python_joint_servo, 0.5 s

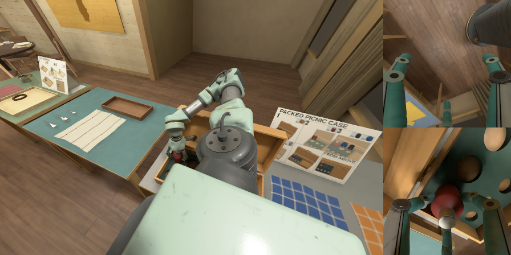R joints 71 84 -108 129 -138 76 114, 272 -404 871, -1 0 -100, -12 99 0, 57, tips 0 -36 146, 32 19 146, -33 19 147. L joints 109 29 65 111 27 122 83, 123 598 1196, 0 0 -100, 0 -100 0, 142, tips 0 82 147, 71 -41 147, -71 -41 147. Torso joints 448. Base. Head -67 46. Camera 56 -75 1485, 27 -64 -72, -92 -39 0
right.servo_j([1.240, 1.471, -1.881, 2.257, -2.403, 1.318, 1.984])
right.gripper.move(0.057)
right.move_thumb(0.000, -0.036, 0.146)
right.move_index(0.032, 0.019, 0.146)
right.move_middle(-0.033, 0.019, 0.147)
left.servo_j([1.896, 0.506, 1.138, 1.931, 0.476, 2.123, 1.457])
left.gripper.move(0.142)
left.move_thumb(0.000, 0.082, 0.147)
left.move_index(0.071, -0.041, 0.147)
left.move_middle(-0.071, -0.041, 0.147)
torso.move(0.448)
base.move(0.000, 0.000, 0.000)
head.move(-1.166, 0.799)

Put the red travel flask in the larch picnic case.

right.servo_j([1.239, 1.470, -1.881, 2.257, -2.405, 1.318, 1.986])
right.gripper.move(0.072)
right.move_thumb(0.000, -0.043, 0.147)
right.move_index(0.038, 0.023, 0.147)
right.move_middle(-0.038, 0.022, 0.147)
head.move(-1.164, 0.798)
